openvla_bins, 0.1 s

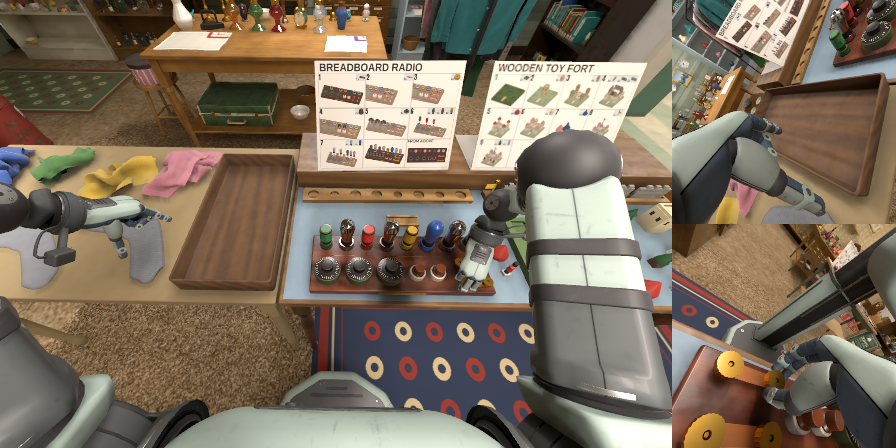R 320 139 627, 0 59 81, -45 72 -53, 17, tips 12 24 104, 20 54 105, 5 54 104, -9 34 52. L -376 22 505, 0 59 81, -52 69 -51, 61, tips 12 11 103, 13 -89 104, 5 -36 62, -9 -34 55. Base. Camera 1396, 1 -59 -80

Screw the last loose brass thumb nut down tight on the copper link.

128 128 128 127 151 161 8 128 128 128 128 128 128 128 128 128 128 128 128 128 128 128 128 128 128 194 128 128 128 128 128 128 128 128 128 128 128 128 128 128 128
